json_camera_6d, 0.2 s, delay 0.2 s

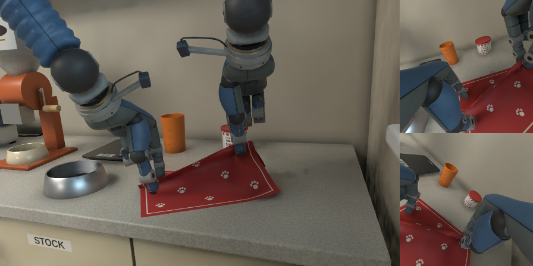R 95 24 752, 10 97 23, 8 -24 97, 0, tips 27 63 199, 31 86 201, 11 72 101, -19 69 90. L -106 105 769, 30 93 21, -8 24 -97, 32, tips 26 -34 198, 27 -114 200, 11 -70 120, -19 -64 106. Camera 1189, -6 -97 -24
{"right": {"position": [0.095, 0.024, 0.752], "rotation": [-0.992, 0.083, 0.100, 0.077, -0.243, 0.967], "gripper": 0.000, "thumb": [0.027, 0.063, 0.199], "index": [0.031, 0.086, 0.201], "middle": [0.011, 0.072, 0.101], "ring": [-0.019, 0.069, 0.090]}, "left": {"position": [-0.106, 0.105, 0.769], "rotation": [0.952, -0.272, -0.143, -0.077, 0.240, -0.968], "gripper": 0.032, "thumb": [0.026, -0.034, 0.198], "index": [0.027, -0.114, 0.200], "middle": [0.011, -0.070, 0.120], "ring": [-0.019, -0.064, 0.106]}}

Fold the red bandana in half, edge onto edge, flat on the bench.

{"right": {"position": [0.095, 0.024, 0.752], "rotation": [-0.992, 0.083, 0.100, 0.077, -0.243, 0.967], "gripper": 0.000, "thumb": [0.028, 0.078, 0.194], "index": [0.033, 0.071, 0.196], "middle": [0.011, 0.071, 0.102], "ring": [-0.019, 0.068, 0.090]}, "left": {"position": [-0.106, 0.109, 0.771], "rotation": [0.951, -0.274, -0.143, -0.076, 0.241, -0.967], "gripper": 0.025, "thumb": [0.026, -0.038, 0.198], "index": [0.028, -0.106, 0.200], "middle": [0.011, -0.071, 0.120], "ring": [-0.019, -0.064, 0.107]}}
